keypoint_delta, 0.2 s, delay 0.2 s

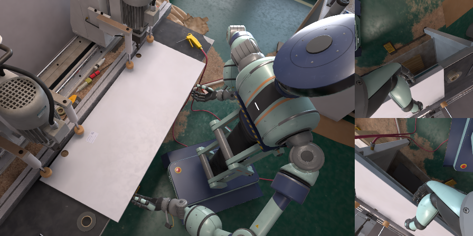R 262 1197 823, -94 -13 31, -13 99 4, 52, tips 15 14 124, 21 81 125, 4 81 126, -13 81 121. L -37 1197 199, -95 -14 29, 13 -99 -4, 53, tips 14 -13 124, 21 -81 125, 4 -81 125, -12 -82 121. Camera 1238, 11 88 46, 99 -13 0

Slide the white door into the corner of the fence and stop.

R488500507t500500500i500500500m500500500r500500500 L487500508500496499499505499t500500500i500500500m500500500r500500500
